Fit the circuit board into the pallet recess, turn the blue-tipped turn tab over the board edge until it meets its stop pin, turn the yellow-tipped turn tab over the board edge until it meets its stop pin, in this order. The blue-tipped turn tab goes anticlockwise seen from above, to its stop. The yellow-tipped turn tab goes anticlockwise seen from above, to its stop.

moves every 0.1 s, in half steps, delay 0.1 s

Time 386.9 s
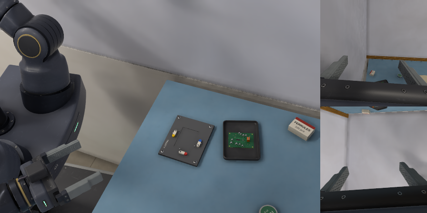C552 R444683362585507552448522582110e360610343 L467636463591507460459504409110e337637500

hold
R508502507494496498500
R524508516486490498500
R538514526476484497500
R547518531470482495500
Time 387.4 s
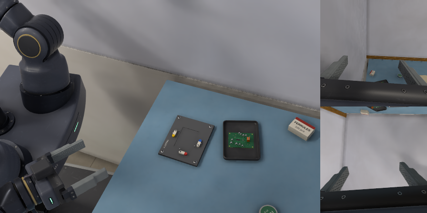C552 R448685365582511557443531576110e363610340 L467636463591507460459504409110e337637500

R548520534468480496500
R550520534468480496500
R548518534468480496500
R551520532468480494500
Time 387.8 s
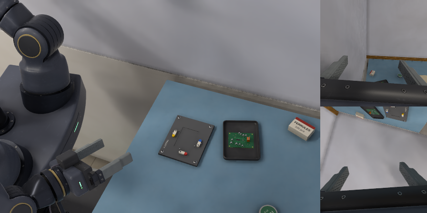C552 R459689372573523564434548558110e370612337 L467636463591507460459504409110e337637500

R551522532466480494500
R549522532466480496490
R547520531466480496500
R549520530468480496482
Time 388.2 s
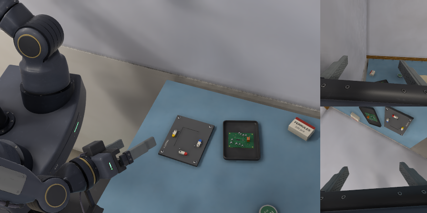C552 R470693378564536567429562534110e380614335 L467636463591507460459504409110e337637500

R549522530468478494500
R549522530468478494473
R547522529468480496500
R549522530466480496492
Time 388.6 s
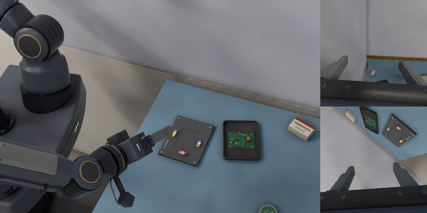C552 R480698385555550567428569507083e391616336 L467636463591507460459504409110e337637500

R549524530466480494500
R550524528468480494492
R548524527468480496500
R549524526468480496491
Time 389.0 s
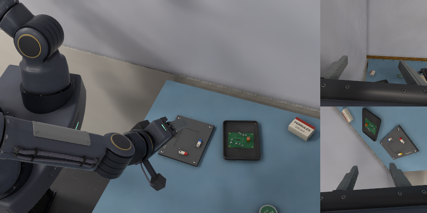C552 R491704390547564561431570480067e403618342 L468636463591507460460504409110e337637500

R549524526466480494500
R549524526466480494492
R549524526466480494500
R549526526468480494492
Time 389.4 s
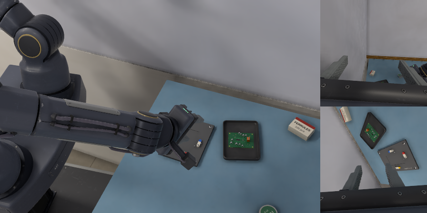C552 R502709396541576551439564453050e414621354 L468636463591507460460504409110e337637500

R549526524468480494500
R549526524466478496492
R547526523468480494500
R547528523468480494492
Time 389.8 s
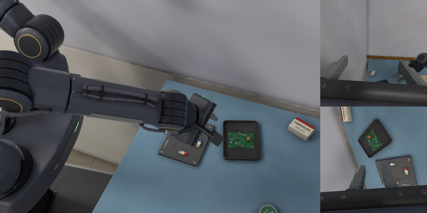C552 R512715401537585538450552431034e424626367 L468636463591507460460504409110e337637500

R548530521466480494500
R546530520466480494500
R546532520468480494500
R547534519468480494500
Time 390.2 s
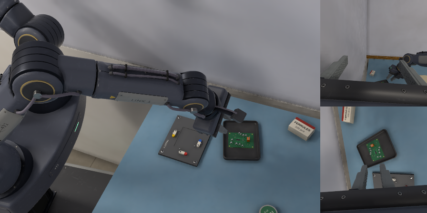C552 R523722405535591522463535414026e432635381 L468636463591507460460504409110e337637500

R545538516466478494500
R543540515466478494497
R540540512468480494500
R533542508470482495497
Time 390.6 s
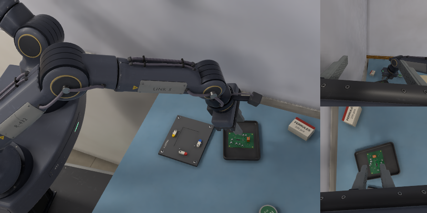C552 R532730409536593505478514403026e439649392 L468636464591507460459504409110e337637500

R522538503476484495497
R514530502482488497497
R507518498489492496500
hold
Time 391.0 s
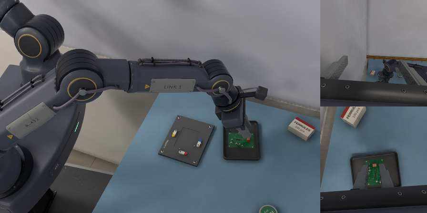C552 R536737409538592496487501401023e441657396 L468636464591507460459504409110e337637500

hold
R498498499
hold
hold
hold
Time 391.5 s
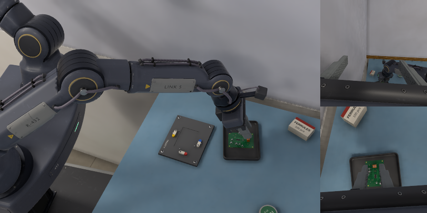C552 R536737409538592495487500401023e441657397 L468636464591507460459504409110e337637500

hold
hold
R497496497
R495496496
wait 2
R501500498
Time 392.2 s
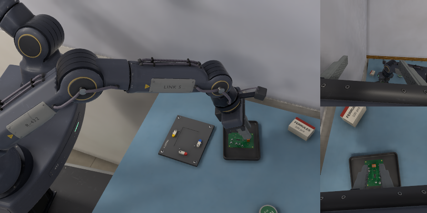C552 R536737409538592495487500401023e441657396 L468636464591507460459504409110e337637500

R503512497
R507524498
R509530499
R509526499
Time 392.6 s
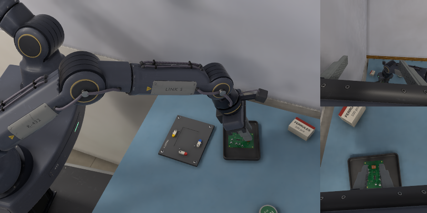C552 R537741409538592495487500401023e443661396 L468636464591507460459504409110e337637500

R505520497
R505510497
R501504498
hold
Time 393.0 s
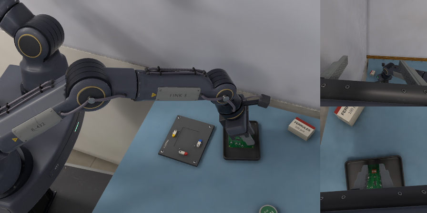C552 R539745408538592495487500401023e444664396 L468636464591507460459504409110e337637500

R498498499500500500477
R498496499
hold
hold
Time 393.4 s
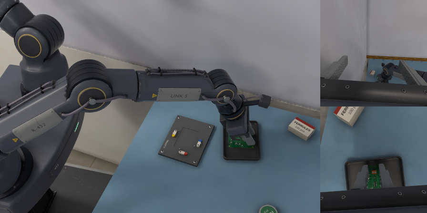C552 R539745408538592495487500401010e444664396 L468636464591507460459504409110e337637500

hold
hold
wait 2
R491484501500494500500
R482470503500486500500
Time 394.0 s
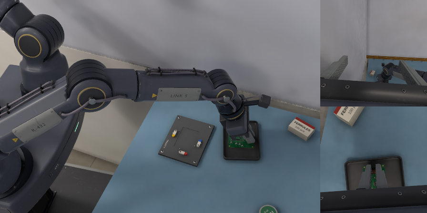C552 R538744409538592496489500401009e444663396 L468636464591507460459504409110e337637500

R473466506500474500500
R462472507499466502500
R457478510501462503500
R455484511501462503500
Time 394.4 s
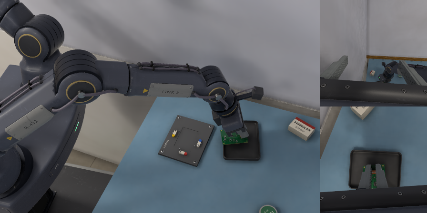C552 R532738411537593504511500401009e440652392 L468636464591507460459504409110e337637500

R453488511501462503500
R453490511501462503500
R453492511501462503500
R451494510501462503500
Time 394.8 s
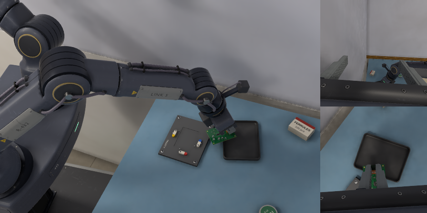C552 R523736413533593515538501408009e437644384 L468636463591507460459504409110e337637500

R450496512501460503500
R451498510501462503500
R449500509501460503500
R449500509501460503500
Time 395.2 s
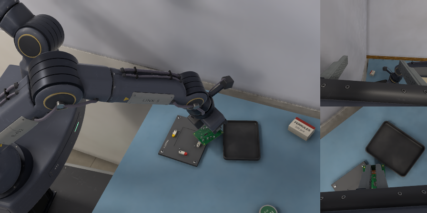C552 R513736416527593524562502422009e435639376 L468636463591507460459504409110e337637500

R451502510501462503500
R451504510499462502500e496494478
R451508510499462502500e498498479
R451512510501462503500e501502477
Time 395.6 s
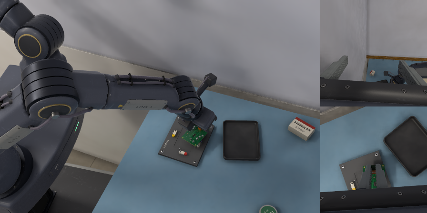C552 R503737418518594530582503442009e435638371 L468636463591507460459504409110e337637500

R460518507501468503500
R472520504501476503500
R485512502499488502500
R494504500500496500500
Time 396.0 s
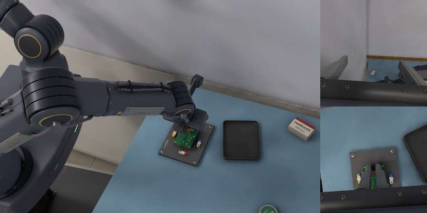C552 R497741419511594533590505457009e436640368 L468636463591507460459504409110e337637500

hold
hold
R499504497
R499512497
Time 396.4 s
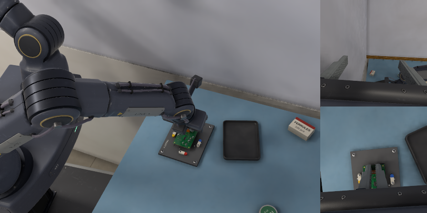C552 R497741419511594533591505458009e436640368 L468636463591507460459504409110e337637500

R499512497
R498508499
R500504500
R502502501
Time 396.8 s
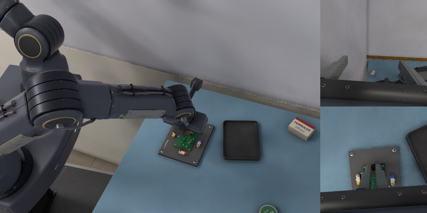C552 R497744419511594533590505458009e437641368 L468636463591507460459504409110e337637500

R504500501
R504500501
R504500501501500496500
R502502501502500492500
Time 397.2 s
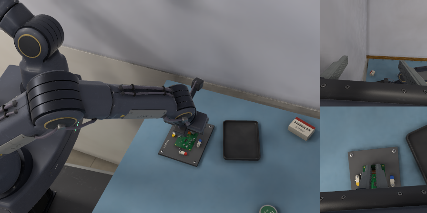C552 R497744419511594533591505458009e437642368 L467636463591507460459504409110e337637500

R502502501503500490500
R502502501502500492500
R501502498502500494500
hold
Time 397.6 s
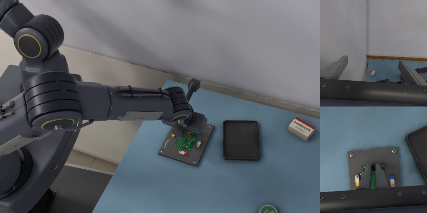C552 R497744419515593535591501458009e436641367 L467636463591507460459504409110e337637500

hold
R498498499
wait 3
R500500500500500500510
R500500500500500500508
hold
hold
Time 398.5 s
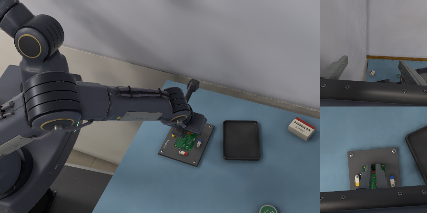C552 R497744419515592535591501458009e436641367 L468636463591507460459504409110e337637500

hold
R498498499
hold
R496490499
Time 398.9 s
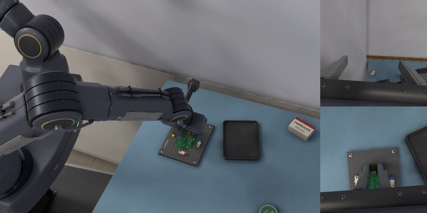C552 R497744419516592535591500458017e436641367 L468636463591507460459504409110e337637500

R497482497
R510478486492502493500
R529482475483504488500
R539486470478504485500
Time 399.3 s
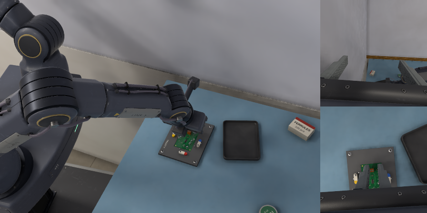C552 R500741417520594529590494457017e434638369 L468636463591507460459504409110e337637500

R540492466476504484500
R540500464474504483500
R540506466476504484500
R526510477485504489500
